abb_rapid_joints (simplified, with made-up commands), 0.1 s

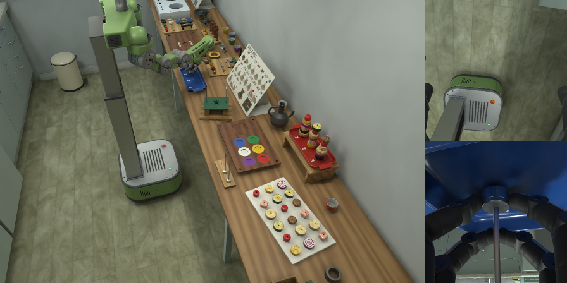R joints -38 48 16 27 89 -149 -153, 409 205 884, -56 11 -82, -20 -98 0, 20, tips 18 -18 146, 18 18 146, -18 7 142, -18 -6 142. L joints 89 27 54 27 129 137 -135, 95 750 933, 0 0 -100, 100 10 0, 126, tips 18 74 147, 18 -74 147, -18 -74 147, -18 74 147. Torso joints 687. Base. Camera 4 -1731 2141, 20 67 -71, 96 -29 0
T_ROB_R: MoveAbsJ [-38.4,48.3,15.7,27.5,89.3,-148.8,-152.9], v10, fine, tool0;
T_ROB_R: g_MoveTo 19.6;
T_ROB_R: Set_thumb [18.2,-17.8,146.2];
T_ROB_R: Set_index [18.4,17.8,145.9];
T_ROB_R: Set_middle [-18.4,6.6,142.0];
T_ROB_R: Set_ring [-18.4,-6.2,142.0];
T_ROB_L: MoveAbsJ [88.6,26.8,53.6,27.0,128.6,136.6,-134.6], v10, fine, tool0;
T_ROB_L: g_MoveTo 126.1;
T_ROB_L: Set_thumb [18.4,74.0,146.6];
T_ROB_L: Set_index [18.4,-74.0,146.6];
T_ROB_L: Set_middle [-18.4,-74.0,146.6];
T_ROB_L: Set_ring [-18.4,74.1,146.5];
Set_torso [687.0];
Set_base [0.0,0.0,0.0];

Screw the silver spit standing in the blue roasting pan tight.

T_ROB_R: MoveAbsJ [-38.0,45.5,18.5,28.6,89.8,-148.3,-150.4], v150, fine, tool0;
T_ROB_R: g_MoveTo 5.0;
T_ROB_R: Set_thumb [18.2,-6.0,142.1];
T_ROB_R: Set_index [18.4,1.7,139.9];
T_ROB_R: Set_middle [-18.4,3.2,140.2];
T_ROB_R: Set_ring [-18.4,-2.8,140.2];
T_ROB_L: MoveAbsJ [88.6,26.7,53.7,27.0,128.6,136.7,-134.6], v10, fine, tool0;
